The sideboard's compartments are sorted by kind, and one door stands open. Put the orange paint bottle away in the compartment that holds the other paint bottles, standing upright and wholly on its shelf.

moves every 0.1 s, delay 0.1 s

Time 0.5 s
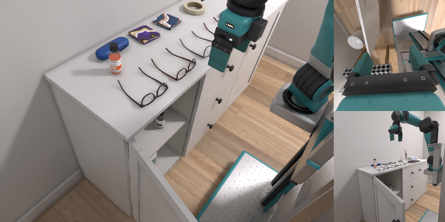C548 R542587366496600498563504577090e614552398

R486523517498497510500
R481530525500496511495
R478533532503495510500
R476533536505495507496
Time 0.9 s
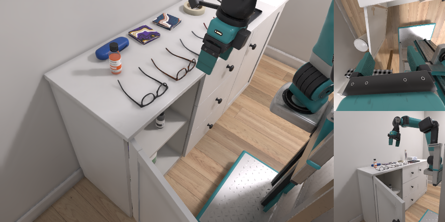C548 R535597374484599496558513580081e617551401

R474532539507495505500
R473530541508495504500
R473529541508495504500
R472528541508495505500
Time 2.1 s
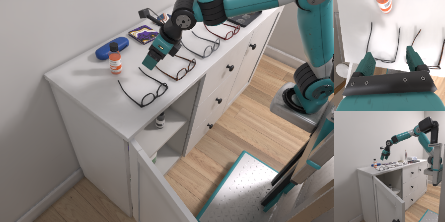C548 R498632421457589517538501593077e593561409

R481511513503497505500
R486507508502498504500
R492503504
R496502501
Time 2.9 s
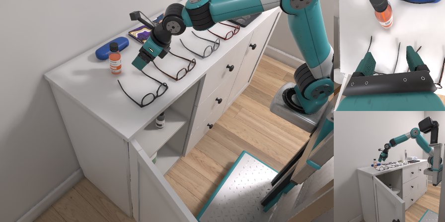C548 R492636425452586518534500594077e588564410

R499500500
R492500503501500502500
R484501507502500505500
R475503511503500508500
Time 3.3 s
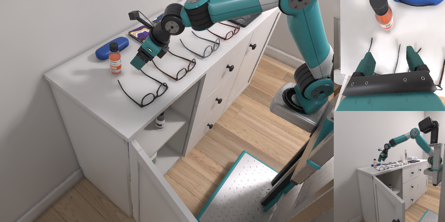C548 R489636426449584519534500594077e586566411

R467505514504500509500
R462507515505500510500
R462507515505500511500
R466506514504500510500
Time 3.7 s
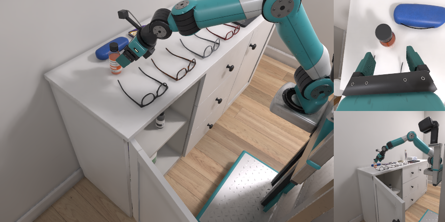C548 R474638431438575523534500594077e577574412

R472505513503500508500
R480503509502500505500
R487502506
R494500502
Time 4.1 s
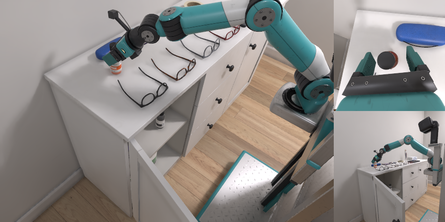C548 R464640435433570525535500594077e571581413

hold
hold
hold
R500500500500500500460
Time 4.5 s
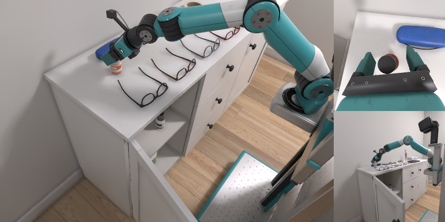C548 R464640435433569525535500594077e571581414

R500500500500500500460
R500500500500500500460
R500500500500500500460
R500500500500500500490
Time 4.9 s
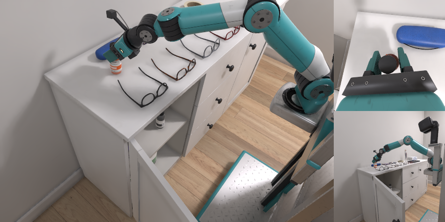C548 R464640435433569525535500594040e571581414

R500500500500500500490
R501496499500500500490
R502489499500499501500
R504479498
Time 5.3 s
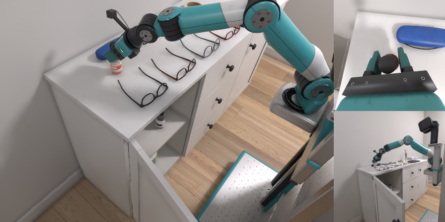C548 R464639435433570525534500594040e571581413

R506471498500499502500
R511462494
R516457490501499501500
R523458484501498501500
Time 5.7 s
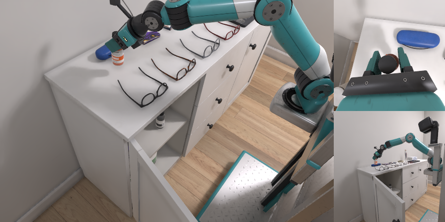C548 R469624432430568524533500595040e579572412

R531465479500498500500
R536475474500498499500
R541484468500497498500
R542496467499497498500
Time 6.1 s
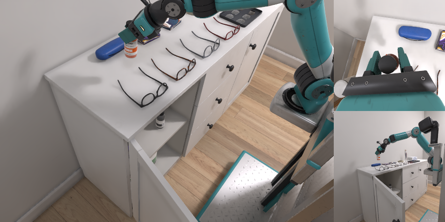C548 R484612423430568522529500596040e594560408

R543504466499497497500
R542511466499497497500
R541515467499497497500
R541520468499497497500
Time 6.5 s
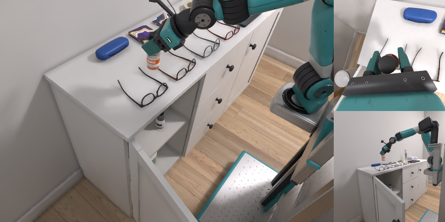C548 R502616410431570518525500597040e609554405

R539524469499498497500
R537530472499498497500
R533535476499497497500
R530541479499497497500
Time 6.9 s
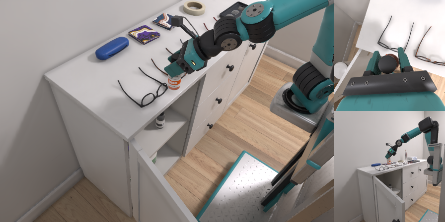C548 R516626400433573515522500597040e615551403

R526545482499498497500
R522548486
R518550490499499499500
R514552494
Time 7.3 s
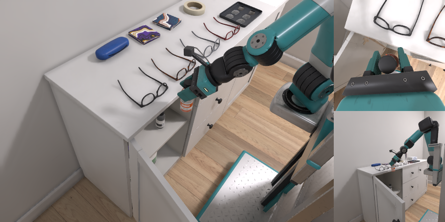C548 R527648393435575513520501598040e611553398

R510553497499500499500
R505554501500502499500
R500554504500503499500
R495554506501505501500
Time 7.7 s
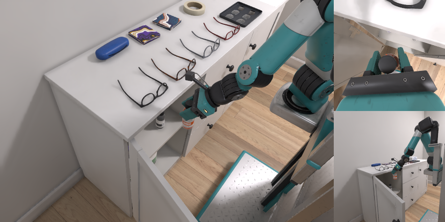C548 R530670393436575514522501598040e594562391

R490552509501506502500
R485548512501507502500
R480547517501508502500
R478541519502508503500
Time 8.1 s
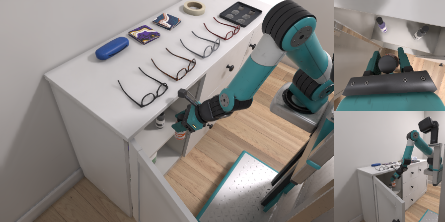C548 R525689397436574520530500595040e580576386

R478535520502507502500
R481527517501506502500
R483522515500505501500
R486516512500504501500
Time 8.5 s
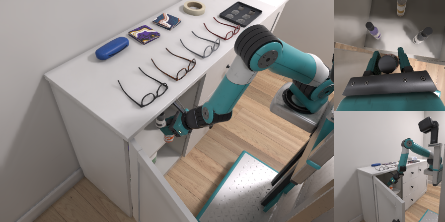C548 R515704405436571528540500592040e565595386

R490510509501503501500
R494507506
R498503502500501500500
R500500500
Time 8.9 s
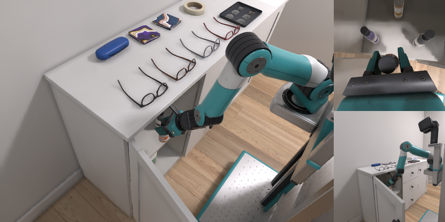C548 R512707407436571530542500591040e563599387

hold
hold
R496505503500501500500
R491511508500503501500
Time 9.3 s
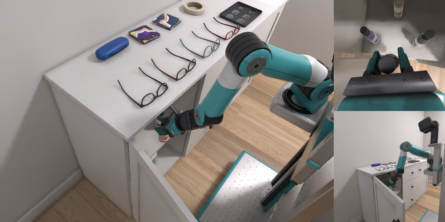C548 R512708407436571531543500590040e563599387

R486519513500504501500
R483524516501505501500
R481529518501506501500
R481531517500506500500
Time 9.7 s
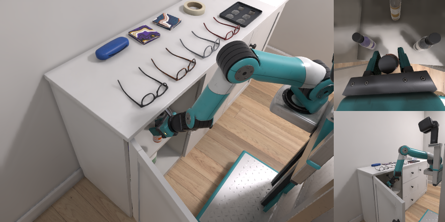C548 R504717413438570536549500587040e558610390

R484529515500505500500
R489524511500504500500
R493518507
R495513505500502500500
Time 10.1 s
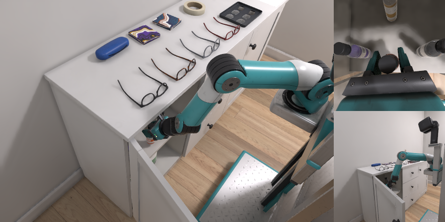C548 R499728418440570539555500584040e554622393

R498506502
hold
hold
hold
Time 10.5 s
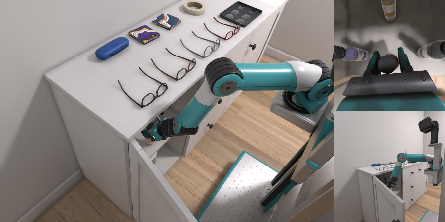C548 R498730419440570540555500583040e554624393

R500501500
R500502500
R500503500
R500503500
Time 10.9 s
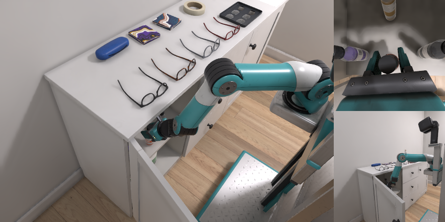C548 R498731419440570540555500583040e554625393

R500503500
R500503500
R500503500
R500500500
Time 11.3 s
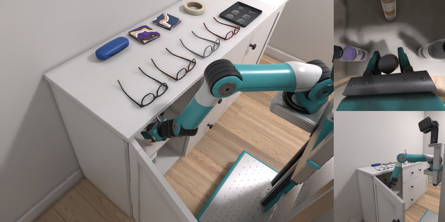C548 R498731419440570540555500583040e554626393

hold
hold
hold
hold
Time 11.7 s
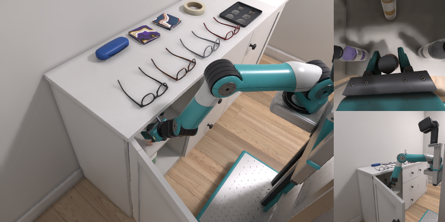C548 R498731419440570540555500583040e554625393

hold
R500500500500500500510
R500500500500500500508
hold
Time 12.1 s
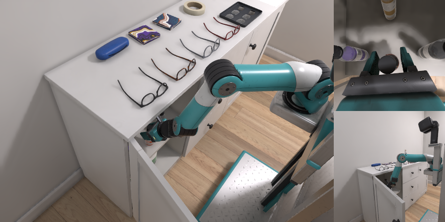C548 R498731419440570540555500583049e554625393

hold
R500500500500500500528
hold
hold
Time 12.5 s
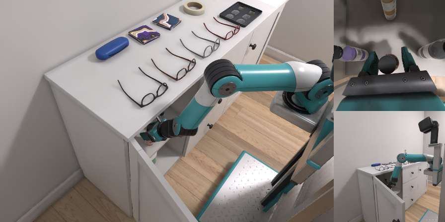C548 R498732419440570540555500583076e554625393

hold
R502498498500500500518
R507496495
R513493490
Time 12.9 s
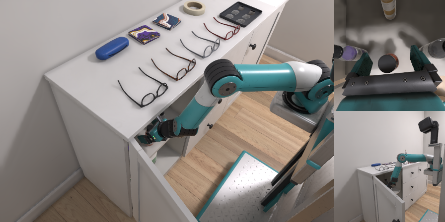C548 R499731418440570540555500583094e554624392

R520491485500500499500
R525488480
R530485474499500498500
R533485470
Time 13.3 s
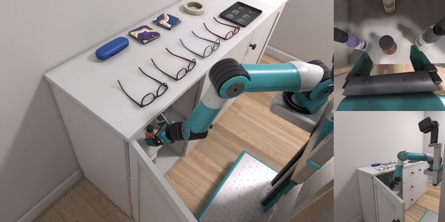C548 R510726410441571539555500583094e557618384

R532485470
R529486472
R524488476499500500500
R519491480
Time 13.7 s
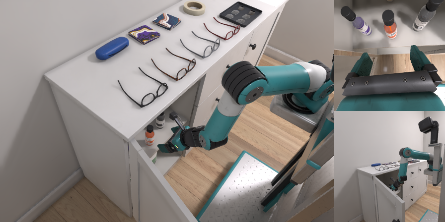C548 R522720399442572538555500583094e564611372

R515493485
R510495490
hold
hold
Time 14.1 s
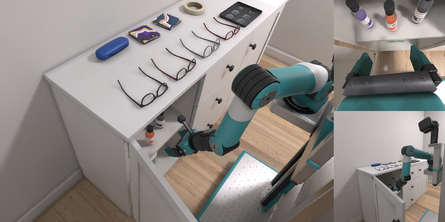C548 R527718395442572538555500583094e567609368

R500500500
hold
hold
hold
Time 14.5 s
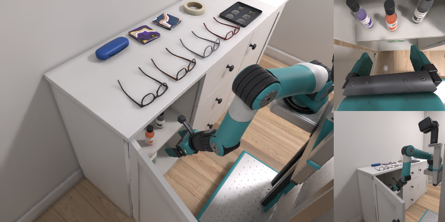C548 R527718395442572538555500583094e567609367

hold
hold
hold
hold
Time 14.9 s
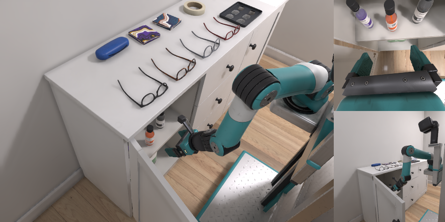C548 R527718395442572538555500583094e567609367

hold
hold
hold
hold
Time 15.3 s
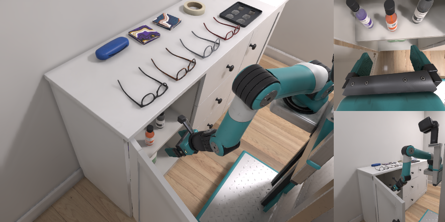C548 R527718395442572538555500583094e567609367

hold
hold
hold
hold
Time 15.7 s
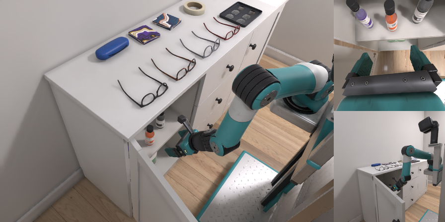C548 R527718395442572538555500583094e567609367

done
